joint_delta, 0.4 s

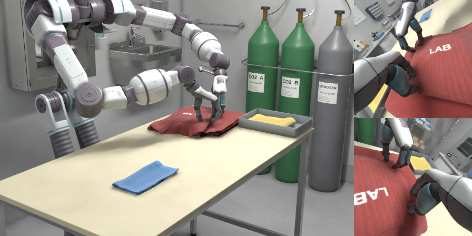R joints 61 13 -62 93 37 -66 15, 663 194 68, 1 1 -100, 65 76 1, 33, tips 22 31 153, 30 84 155, 6 85 154. L joints 68 72 -75 102 94 -37 -32, 618 366 65, 1 -1 -100, -64 77 -1, 26, tips 22 -35 153, 30 -81 154, 6 -82 155. Torso joints 526. Base. Camera 1875 -1729 764, -56 78 -29, 81 58 0

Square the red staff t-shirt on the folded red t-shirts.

R498501500503498500501499t498501500i500500500m500500500 L498502500502499503499499t499500500i500499500m500501500 B500500500
